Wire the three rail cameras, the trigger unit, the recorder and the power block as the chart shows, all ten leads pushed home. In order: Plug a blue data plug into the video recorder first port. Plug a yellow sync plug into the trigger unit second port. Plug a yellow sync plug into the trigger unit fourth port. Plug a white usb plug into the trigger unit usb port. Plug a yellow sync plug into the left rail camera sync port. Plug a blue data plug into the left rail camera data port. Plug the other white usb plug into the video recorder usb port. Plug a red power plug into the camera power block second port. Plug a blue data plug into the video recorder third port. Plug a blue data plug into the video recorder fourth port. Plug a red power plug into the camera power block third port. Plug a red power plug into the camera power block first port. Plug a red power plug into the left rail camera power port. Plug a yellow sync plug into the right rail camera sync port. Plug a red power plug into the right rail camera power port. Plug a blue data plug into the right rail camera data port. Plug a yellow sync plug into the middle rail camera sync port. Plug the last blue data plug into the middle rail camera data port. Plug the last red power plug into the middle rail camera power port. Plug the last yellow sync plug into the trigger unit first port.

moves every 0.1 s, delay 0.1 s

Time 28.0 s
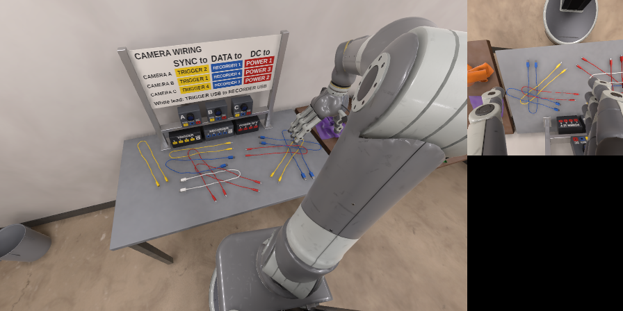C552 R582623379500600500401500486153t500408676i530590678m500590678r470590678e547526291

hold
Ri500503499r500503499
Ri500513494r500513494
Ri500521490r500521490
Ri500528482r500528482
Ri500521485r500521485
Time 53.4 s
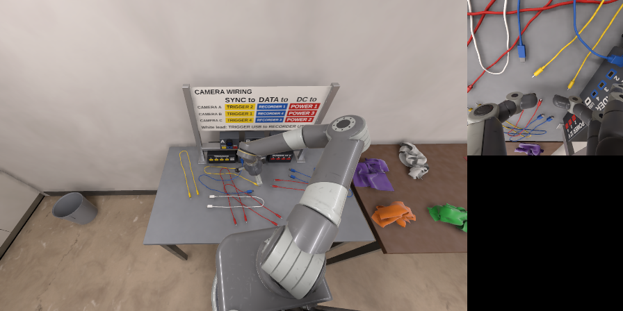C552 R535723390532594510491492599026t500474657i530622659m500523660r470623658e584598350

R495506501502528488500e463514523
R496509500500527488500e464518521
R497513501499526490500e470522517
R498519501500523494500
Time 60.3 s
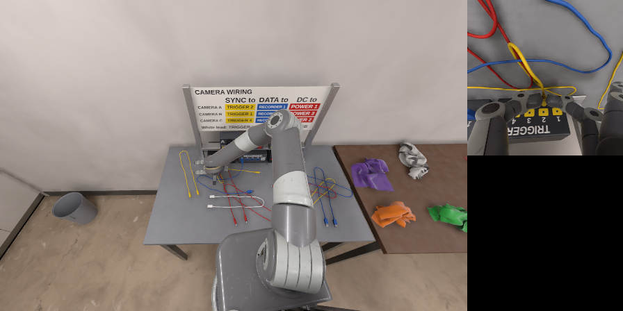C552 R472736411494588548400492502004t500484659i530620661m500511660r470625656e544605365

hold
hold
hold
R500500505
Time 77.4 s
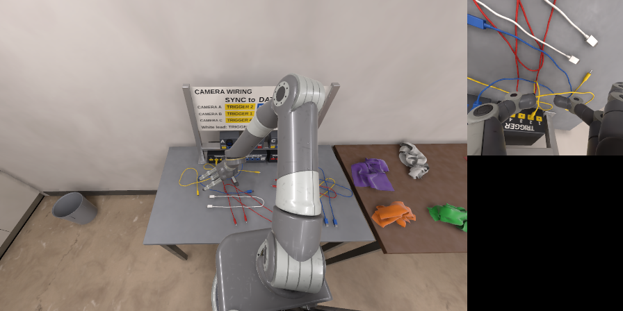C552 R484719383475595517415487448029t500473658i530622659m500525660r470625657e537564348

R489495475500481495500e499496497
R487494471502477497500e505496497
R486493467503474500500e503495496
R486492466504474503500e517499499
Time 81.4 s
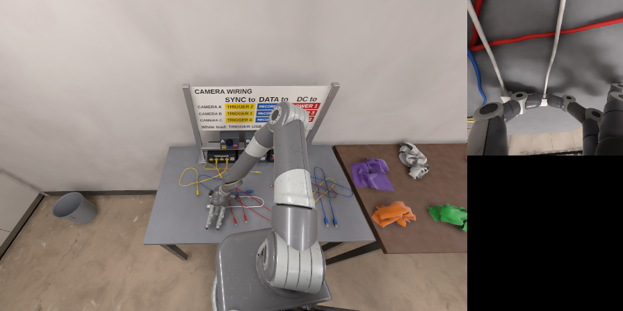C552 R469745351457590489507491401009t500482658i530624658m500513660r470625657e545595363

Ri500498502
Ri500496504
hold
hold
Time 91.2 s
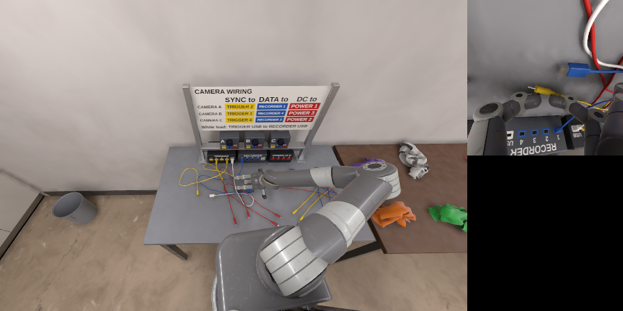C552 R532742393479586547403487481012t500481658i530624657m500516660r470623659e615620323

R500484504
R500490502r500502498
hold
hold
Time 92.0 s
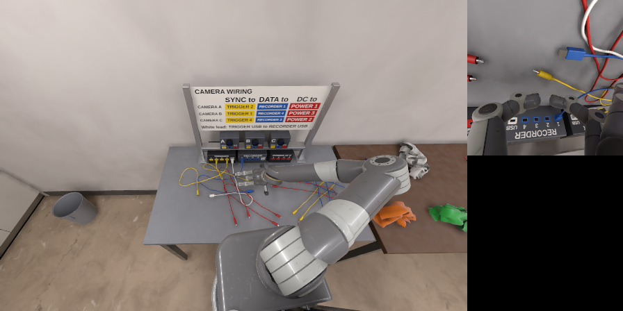C552 R536736394479586547403487481020t500477658i530625657m500521660r470625657e616614322

R522500500
R514492500500503500500
R504481500500506500500
R499465499499511500500e501480494
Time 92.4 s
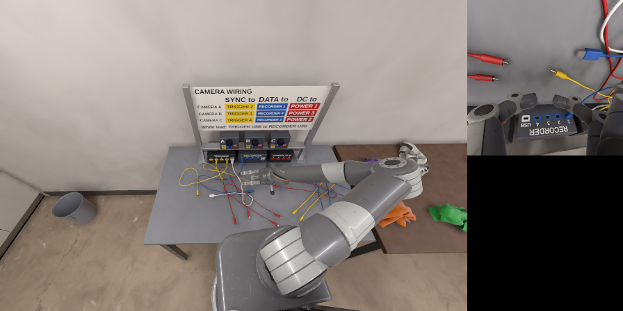C552 R542732394481586548402486485026t500474658i530625657m500523660r470625657e618610318

R497455500498517499500
R495456500495523499500
R493464500492527499500
R492478500490528499500
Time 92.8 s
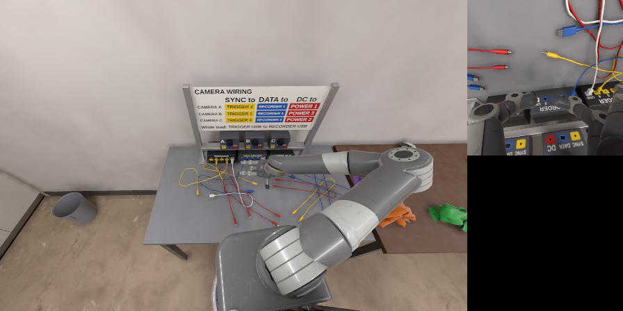C552 R541714394497589545403487519026t500474658i530625657m500523660r470625657e614597321

R492490500488528500500
R492496500489529502500e481502525
R492499500490529502500e485510522
R492500500493530502500
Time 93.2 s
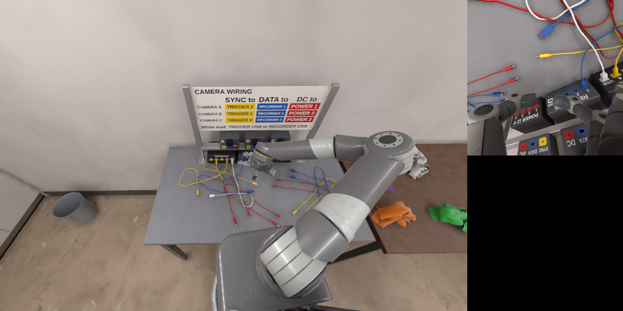C552 R538711394511595528421491560026t500474658i530625657m500523660r470625657e606597331

R492500500497530501500
R491500499500530499500
R491500499503531496500e477506523
R491500499504530493500e471506526
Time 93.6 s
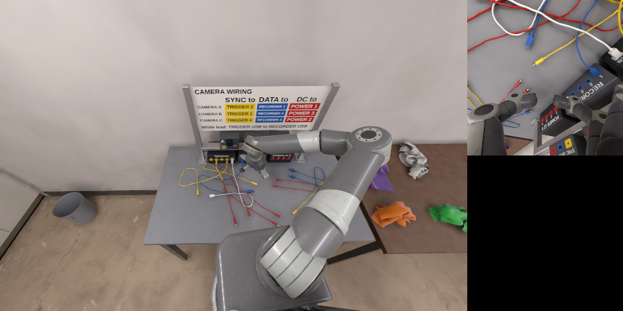C552 R535711393523595519458492590026t500474658i530625657m500523660r470625657e597600340

R492502499505529490500e464504529
R492507499504530489500e460509530
R492514500503530489500e460515528
R494527501501528491500e462527525
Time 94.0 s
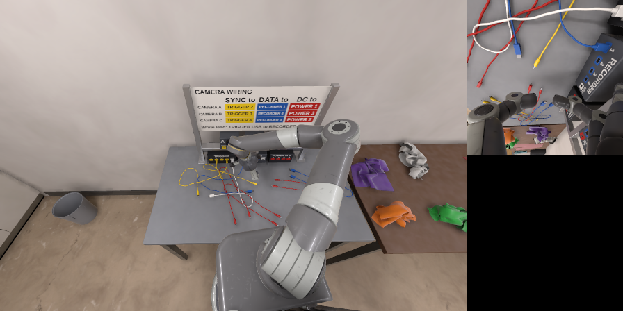C552 R532714393544589509502489599026t500474658i530625657m500523660r470625657e582605353

R495538501500525493500e468535520
R498539500500519495500e479534512
R500535500501513498500
R500526500501508500500
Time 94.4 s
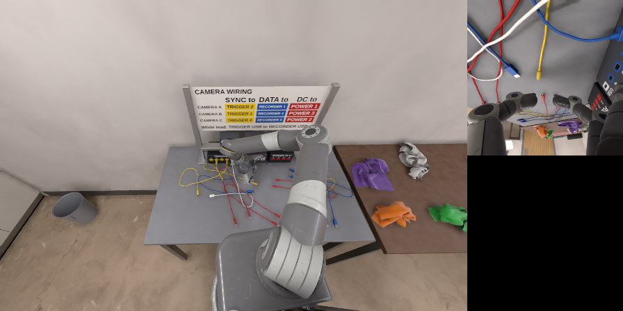C552 R531730392551586493532488594026t500474658i530625657m500523660r470625657e571620359

R500517501500505500500
R500509500
hold
hold
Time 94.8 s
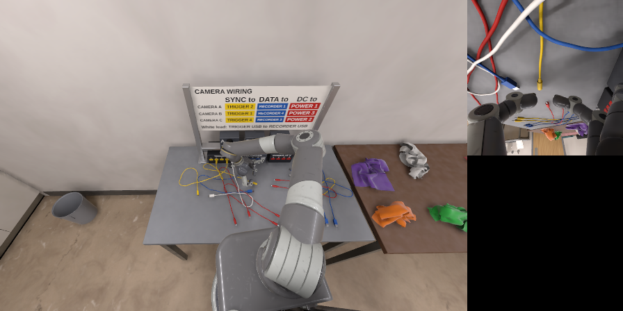C552 R531735392551586491537488592026t500474658i530625657m500523660r470625657e570623359

hold
hold
R500508498501501501500t500506500m500496500
R500516496m500495500e503513498
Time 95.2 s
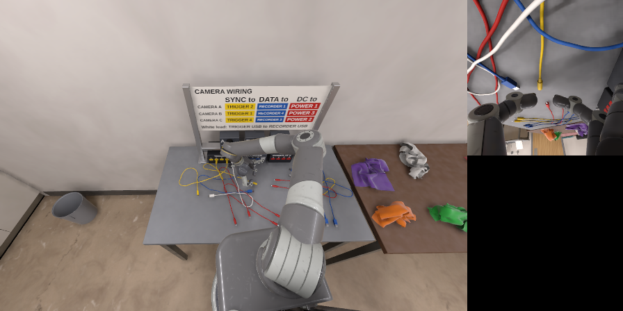C552 R531737392550586491537488592025t500475658i530625657m500523660r470625657e570624359

R500518497t500506500m500495500e499517499
R500517499t500504500m500495500
R500514499500500500500m500495500
R500510499t500502500m500495500
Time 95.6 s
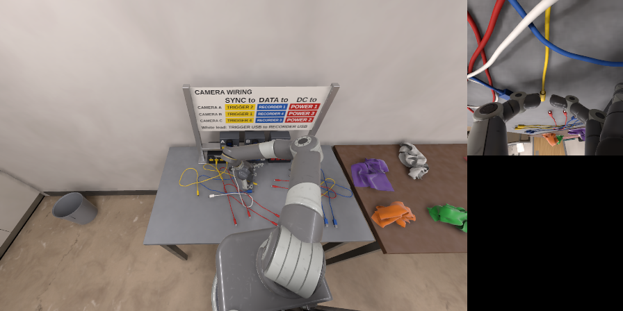C552 R531745391550586491538488592013t500481658i530625657m500517660r470625657e569631359

R500505500t500503500m500495500
Rt500504500m500495500
Rm500495500
Rt500504500m500495500
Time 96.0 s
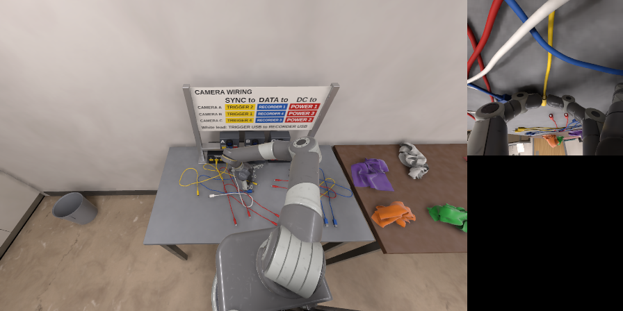C552 R531746391550586491538488592005t500484658i530625657m500512660r470625657e569632359

Rt500502499i500499501m500495497r500499501
Rt500509494i500496504m500484489r500494505
Rt500515490i500493506m500474481r500493506
Rt500518488i500492507m500471478r500493506
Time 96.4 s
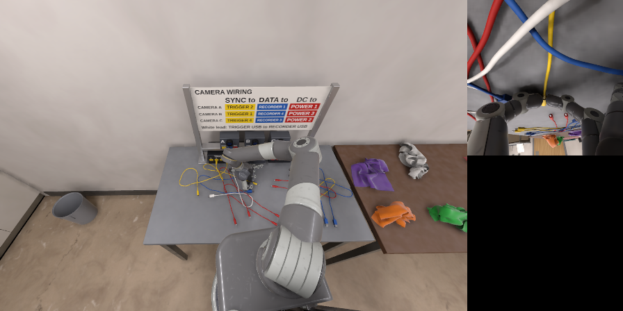C552 R531746391550586491538488592004t500484658i530621660m500511661r470621660e569632359

Rt500519488i500490508m500470478r500492506
Ri500492505r500492506
Ri500507494r500508493
Rt500519487i500514488r500512490
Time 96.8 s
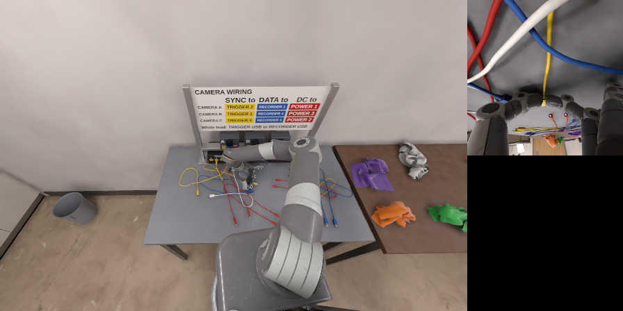C552 R531746391550586491538487592004t500484659i530614665m500511661r470614666e569632359

Ri500512490
Ri500504497
hold
hold
hold
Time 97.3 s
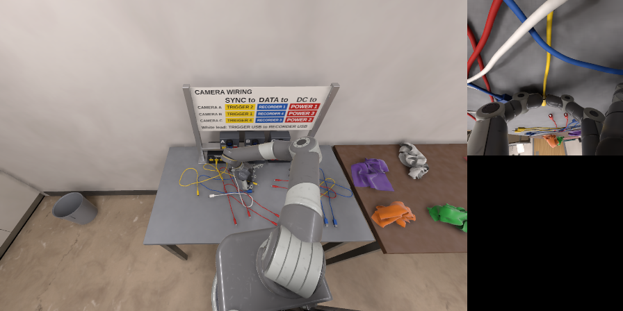C552 R531746391550586491538488592004t500484658i530624657m500511661r470626656e569632359

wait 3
R500492499500497500500
R500481499500493500500
R498466500500486500500e506471500
R494456500500480500500
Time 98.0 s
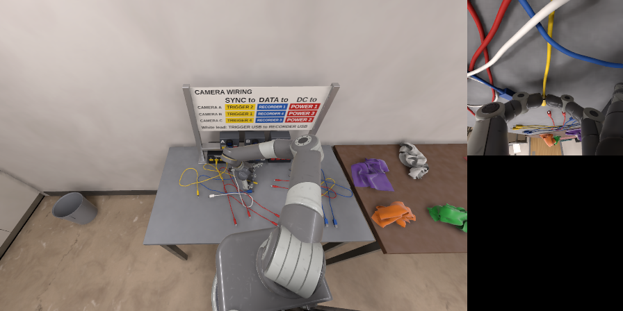C552 R531740391550586495530488595004t500484659i530624657m500511661r470626656e571624359

R487457501500475500500
R481464502499471500500e497463499
R477473503499470500500e495473499
R474480504499470500500e492478500
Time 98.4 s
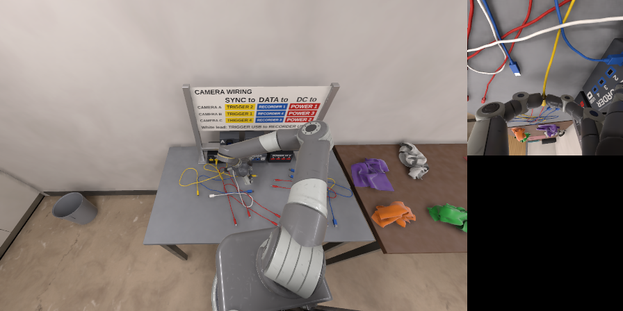C552 R524722392548587516489488599004t500484659i530624657m500511661r470626656e571607358

R473484504499470500500e492480500
R473484505499469500500e496481498
R473484505499469500500e497483497
R474484505500470500500e499484496
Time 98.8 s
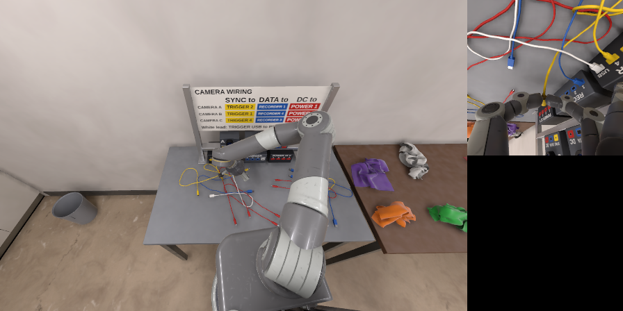C552 R512714395536587535445490583004t500484659i530624657m500511661r470626656e568599358

R474484505500470500500e504483494
R474484505499470500500e507484493
R474484505499470500500e508486493
R475485506499470500500e510488492
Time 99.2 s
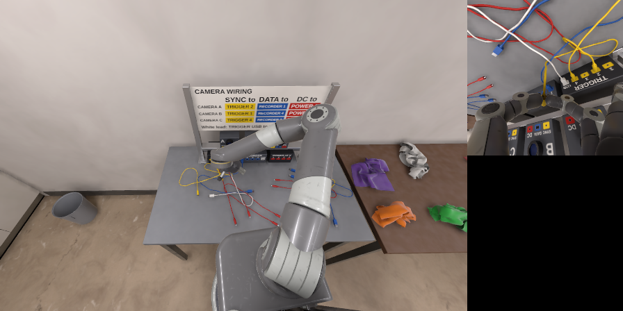C552 R499707397517587547413491548004t500484659i530624657m500511661r470626656e570591355

R475487509499471501500
R477489514500473501500
R483497521500481500500
R489505527500488501500
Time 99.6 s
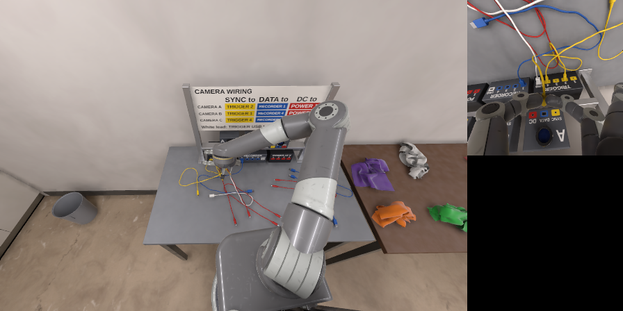C552 R488702402497587549401492508004t500484659i530624657m500510661r470626656e572588353

R493508524500494501500e502513504
R499507516
R500503508500500501500
R500501502
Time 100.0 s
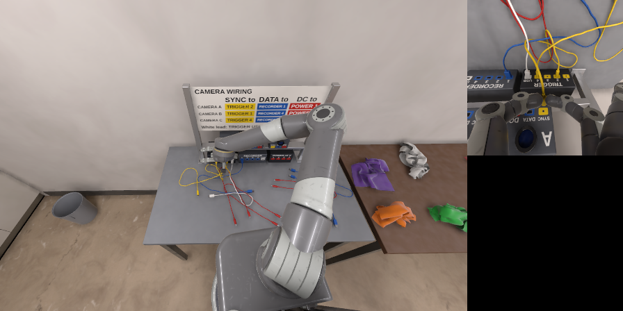C552 R486705411493587548400492500004t500484659i530624658m500510661r470626656e572593354

hold
hold
hold
hold
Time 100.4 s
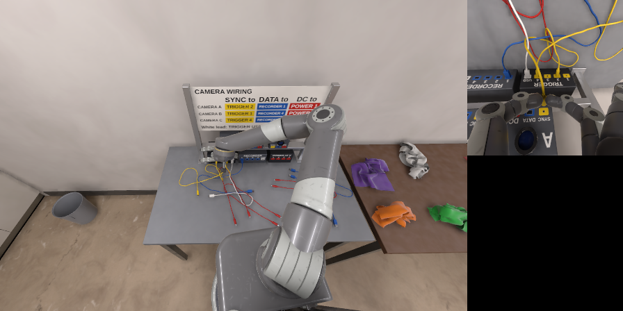C552 R486705411492587548400491500004t500484659i530624658m500510661r470626656e572593354

hold
R500500506500501500500
R499499511
R499499513499501499500
R499499513499502499500
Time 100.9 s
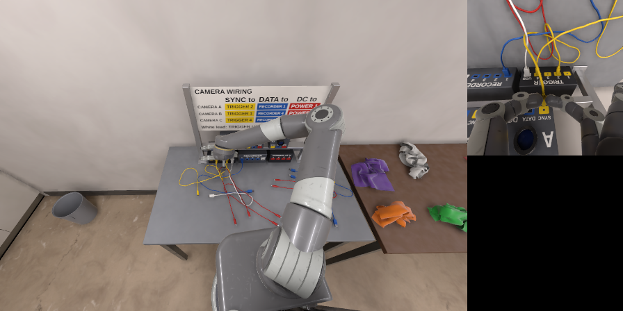C552 R486705415493588548400492501004t500484659i530624658m500510661r470626656e570593355

R499500511
R500500508
R501499507
R500499506
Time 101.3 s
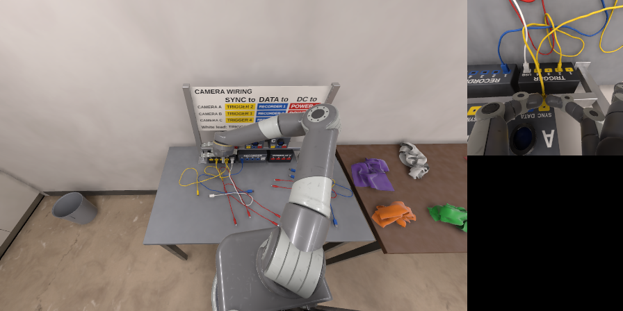C552 R485705419494588547400492503004t500483659i530624658m500510660r470626656e569593356

R500500504
hold
hold
R500500505
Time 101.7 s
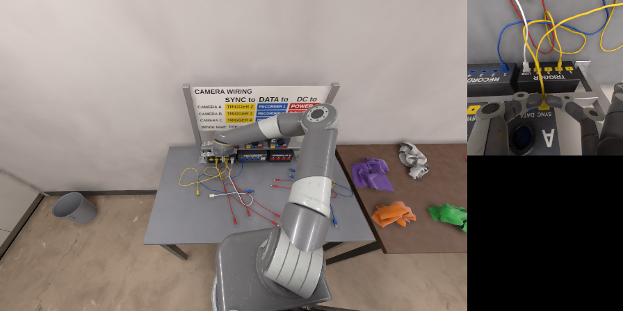C552 R485705420494588547400492503004t500483659i530624658m500510660r470626656e569594356

R500500507
R500500507
R500499509e502505501
R500500510e502505501
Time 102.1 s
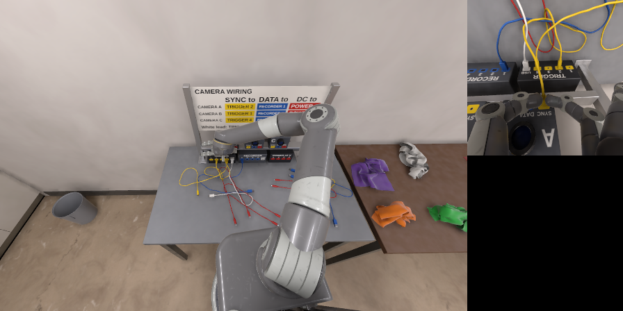C552 R485705422494588547400492503004t500483659i530624658m500510660r470626656e569595357

R501500511
hold
hold
hold
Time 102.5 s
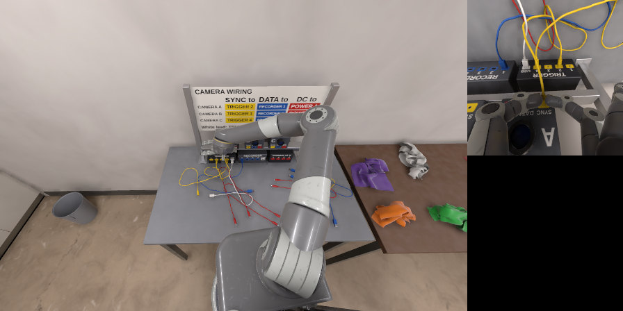C552 R485705423494588547400492503004t500483659i530624658m500510660r470626656e568595357

R501500504t500510494m500484491
R501500501t500499500m500499500
R501501500t500498500m500501500
R501500499t500497500m500503500
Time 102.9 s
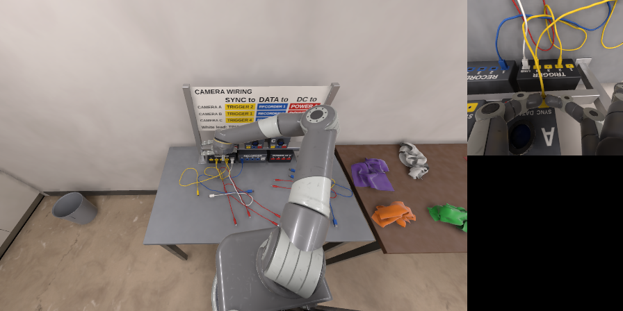C552 R485705422494588548400492503005t500483659i530624658m500510660r470626656e569595357

R501497492t500496500m500504500
R501493482t500493500m500509500
R502484471t500490499m500513500r500499501
R504478462500502500500t500493499i500500499e511479488
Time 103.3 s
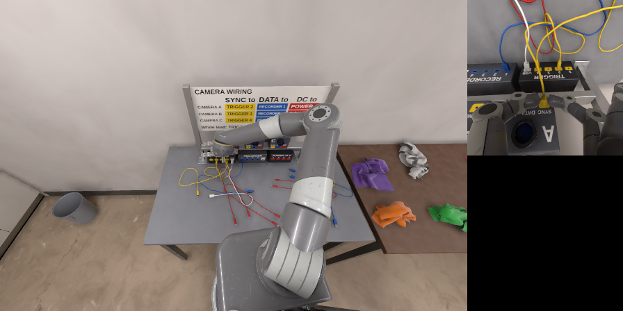C552 R486701415494588548400492503018t500477659i530624658m500518660r470626656e571590354

R512483458500510500500
R521494460499520501500i500501499
R526505466499526501500
R529512473499529501500e498505503
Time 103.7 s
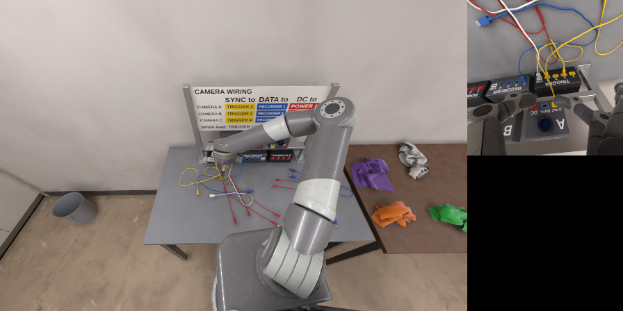C552 R494698398505588548405490528029t500472658i530625656m500525660r470625657e573584351

R530515476499531501500e499511505
R531517477499531501500e499512505
R530517477499531500500e500513505
R529517476499531500500e501515505
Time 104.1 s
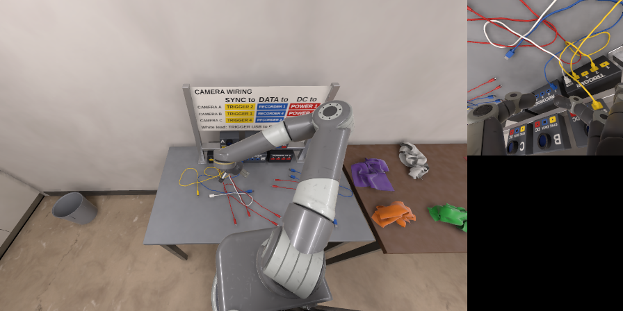C552 R508704387524589540428488569030t500472658i530625657m500525660r470625657e574589352

R528523478500530501500e503521505
R527530480500530501500e504528506
R521539485500526500500e500535509
R514544490500521500500e498539509
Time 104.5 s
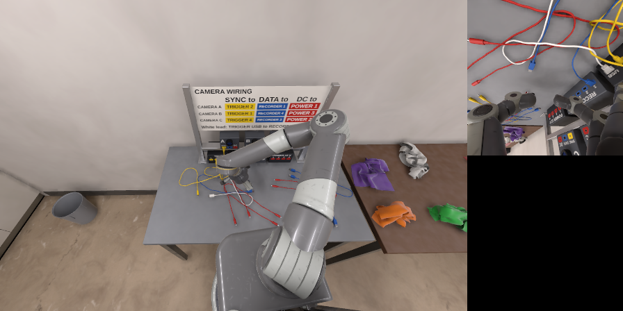C552 R519718378537589527465487593030t500472658i530625657m500525660r470625657e576601355

R507541494500514500500e494535508
R502533498500509500500e494530506
R500524499500505500500
R500517500500503500500
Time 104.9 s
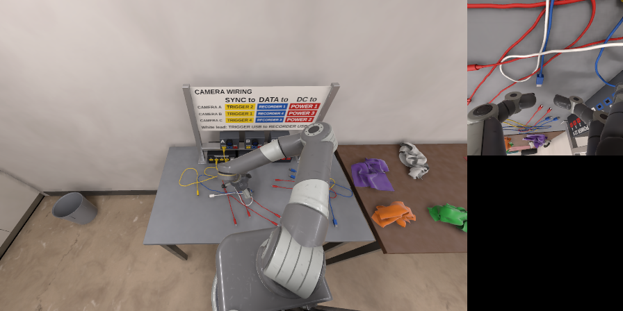C552 R522733376541589520481487597030t500472658i530625657m500525660r470625657e574615358

R500508500
hold
R500500500
hold
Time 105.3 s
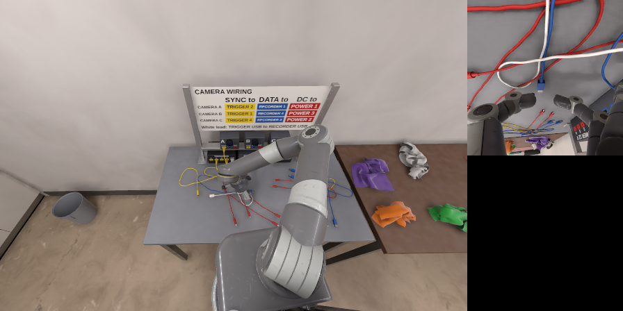C552 R522735376541589519482487598030t500472658i530625657m500525660r470625657e573616358

hold
hold
R506504501498500500500t500503499m500497499
R512510502497499500500t500509496i500495504m500487494r500495504
R513514502497499500500t500503499i500499500m500496499r500499500
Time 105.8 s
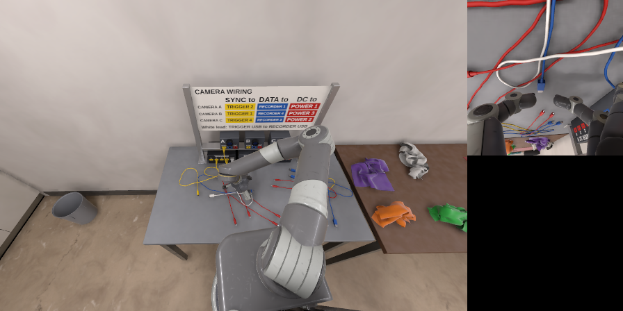C552 R524738377541589517482489598024t500475657i530624657m500522659r470624657e575617357

R510515501497499500500t500509496i500495504m500488494r500495504
R504515500t500500502i500503498m500503503r500503498
R499514500t500502500i500500501m500495499r500500501
R493508499t500498502i500503498m500506504r500503498e495510502
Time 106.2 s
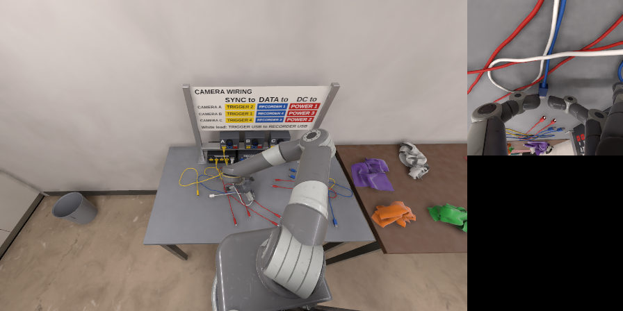C552 R526744377542590515481492598013t500480655i530624657m500516658r470624658e575621357

R489505498t500496503
R487504498t500495505
R488504498t500494506
R492504499t500494507
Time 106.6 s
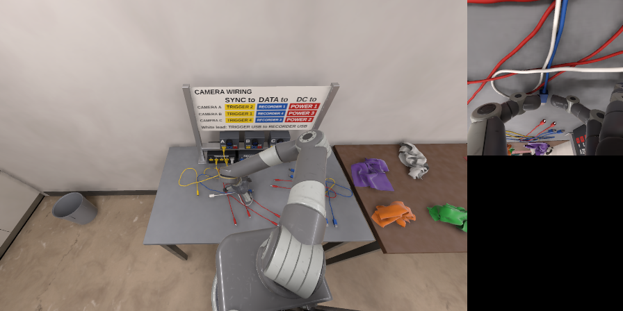C552 R522744376541590515481492598018t500479657i530624657m500520660r470624658e572623359

Rt500496503i500501499
hold
hold
Rt500500501m500499500
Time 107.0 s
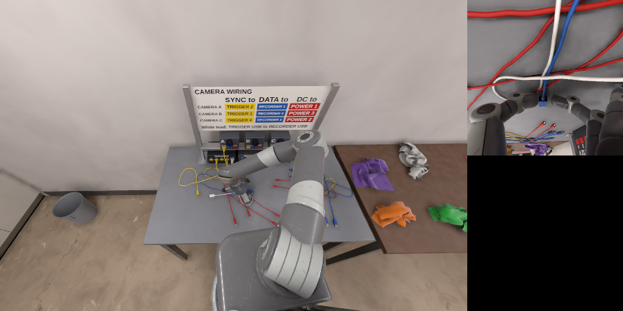C552 R521745376541590515481492598021t500477658i530624658m500520660r470624658e571623359

R500501500t500505500i500501499m500495500
R500502500t500506499
Rm500495500
R500502501t500504500i500501499m500495500
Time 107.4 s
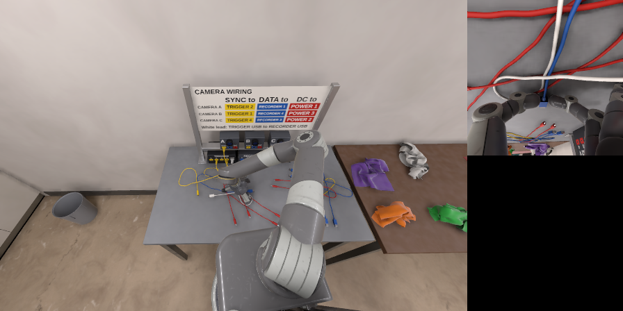C552 R521745376541590515481492598012t500481657i530624658m500516660r470624658e571623359

Rm500495500
Rt500498501m500495500
Rt500505497i500499500m500489494r500499501
Rt500513493i500496503m500478486r500496504
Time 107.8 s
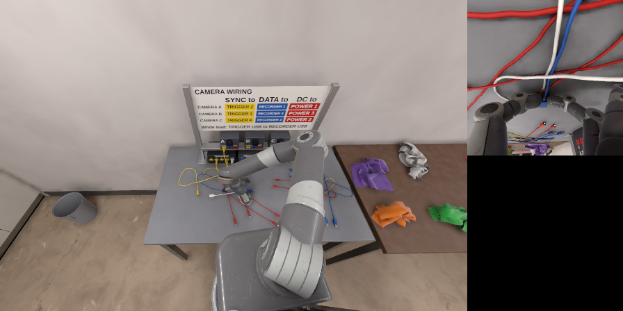C552 R521745376541590515481492598009t500481657i530623659m500513661r470624658e571624359

Rt500519489i500493506m500471478r500492507
Ri500493506m500470478r500491507
Rt500519489i500493505r500492506
Ri500507494r500508492
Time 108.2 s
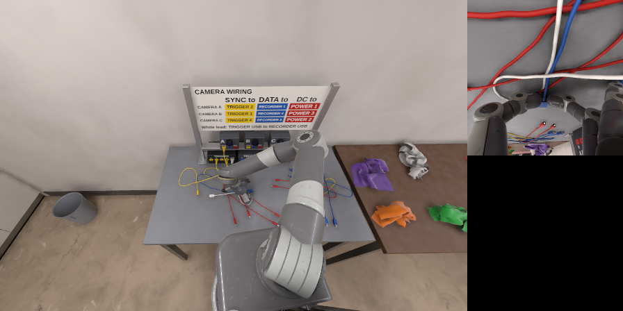C552 R521745376541590516481492598008t500482658i530616664m500513661r470614666e571623359

Rt500520488i500511490r500512490
hold
Ri500506495
Ri500502498
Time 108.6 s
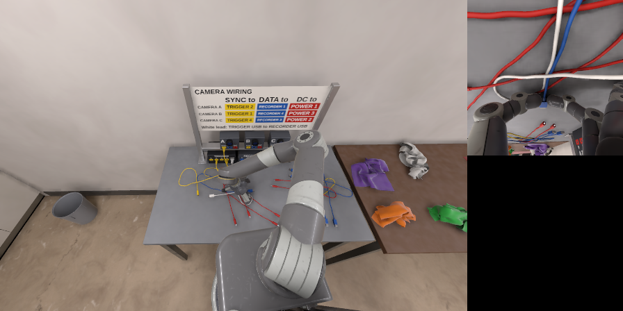C552 R521745376541590515481492598008t500482658i530624657m500513661r470626655e571623359

Ri500500499
Ri500498502
hold
hold
